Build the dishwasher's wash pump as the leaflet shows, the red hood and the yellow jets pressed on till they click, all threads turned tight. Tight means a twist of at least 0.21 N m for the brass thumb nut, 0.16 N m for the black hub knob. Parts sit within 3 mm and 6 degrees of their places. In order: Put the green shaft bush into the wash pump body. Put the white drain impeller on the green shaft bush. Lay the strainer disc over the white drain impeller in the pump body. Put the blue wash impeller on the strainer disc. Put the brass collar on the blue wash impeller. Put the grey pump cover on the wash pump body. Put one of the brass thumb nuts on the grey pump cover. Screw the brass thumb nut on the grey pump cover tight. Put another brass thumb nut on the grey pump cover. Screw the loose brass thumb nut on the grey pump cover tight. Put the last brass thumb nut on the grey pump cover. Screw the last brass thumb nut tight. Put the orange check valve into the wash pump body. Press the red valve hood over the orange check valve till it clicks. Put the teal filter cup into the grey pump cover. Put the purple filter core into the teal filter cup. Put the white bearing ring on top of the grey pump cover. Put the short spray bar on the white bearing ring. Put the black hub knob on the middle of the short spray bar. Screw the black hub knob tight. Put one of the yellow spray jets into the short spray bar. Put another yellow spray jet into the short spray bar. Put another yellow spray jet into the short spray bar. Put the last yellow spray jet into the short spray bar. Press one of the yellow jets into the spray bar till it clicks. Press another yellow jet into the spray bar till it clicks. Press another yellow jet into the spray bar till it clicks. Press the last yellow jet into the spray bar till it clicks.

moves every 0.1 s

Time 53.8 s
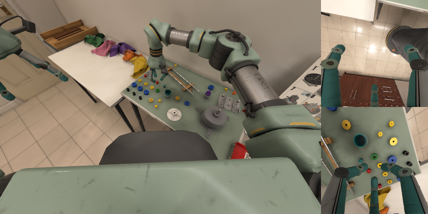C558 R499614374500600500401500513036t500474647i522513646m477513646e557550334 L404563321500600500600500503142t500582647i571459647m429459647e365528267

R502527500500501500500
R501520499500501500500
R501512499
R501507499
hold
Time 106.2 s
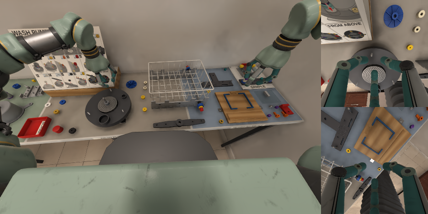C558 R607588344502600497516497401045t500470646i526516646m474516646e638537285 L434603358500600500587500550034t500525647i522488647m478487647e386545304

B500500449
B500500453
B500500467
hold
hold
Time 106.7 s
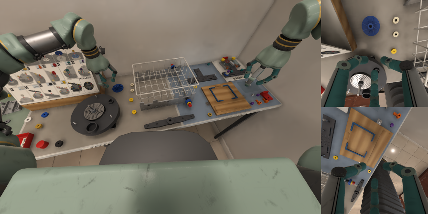C558 R606588344501600497516497401045t500470646i526516646m474516646e637537283 L434603358500600500587500550034t500525647i522488647m478487647e386545306

L497500499
hold
hold
hold
hold
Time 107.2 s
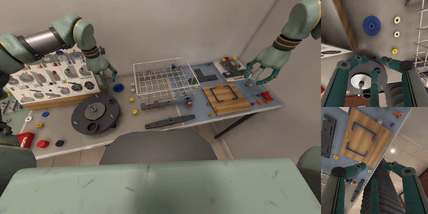C558 R606588344502600497516497401045t500470646i526516646m474516646e638537283 L434603358500600500587500550034t500525647i522488647m478487647e386545306

hold
hold
L498504506t500499499i498501499m502501499
L497510515t500495499i494503498m506504498
L496520528t500499500i499500500m501500500
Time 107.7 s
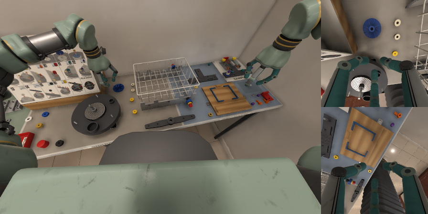C558 R606588344502600497516497401045t500470646i526516646m474516646e638537283 L434606362500600500587500550028t500522646i519489646m481489646e388546307

L495527538t500496499i495503498m505503498
L494529542t500501501i502499501m498499501
L494527538501500500500
L495520528t500502501
L497513517
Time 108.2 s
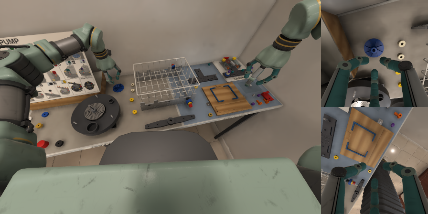C558 R606588344502600497516497401045t500470646i526516646m474516646e638537283 L431618379500600499587500550030t500523647i520488646m480489646e399552315

L498505509
L498502504
hold
L499500500
hold
hold
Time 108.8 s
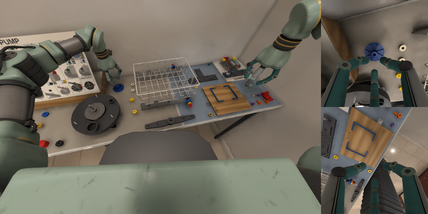C558 R606588344501600497516497401045t500470646i526516646m474516646e638537283 L431619381500600500587500550031t500523647i520488646m480488646e401553317

hold
L499508498
L499518499
L498528499
L499529499
L499526499
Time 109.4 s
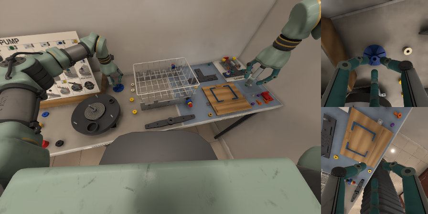C558 R606588344501600497516497401045t500470646i526516646m474516646e638537283 L431628381500600500587500550031t500523647i520488646m480488646e402559317

L499519498
L499511499
L499506498
hold
L500500499
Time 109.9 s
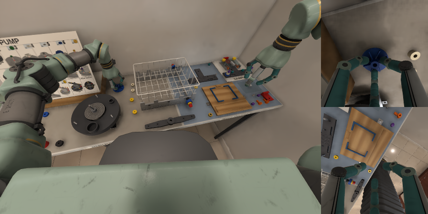C558 R606588344502600497516497401045t500470646i526516646m474516646e638537283 L431634381500600500587500550031t500523647i520488646m480488646e403562317

hold
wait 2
Lt500495500i497502500m503502500
L500499498t500494500i496502500m504502500
Lt500494500i496502500m504502500
Lt500494500i496502500m504502500
